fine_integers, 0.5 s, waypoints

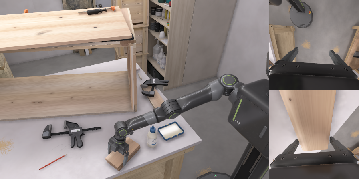R 771 -266 957, 23 12 -97, -47 89 0, 110. L 310 321 1285, 0 0 -100, 0 100 0, 110. Camera 928 413 1998, -30 -73 -62, -92 39 -2
77064,-26631,95701,-6925,28021,881,10985,31038,32138,128481,-3,-31409,18,11000

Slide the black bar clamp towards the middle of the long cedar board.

74791,-28393,100182,-7377,28360,1698,10985,31040,32141,128458,-1,-31416,9,11000
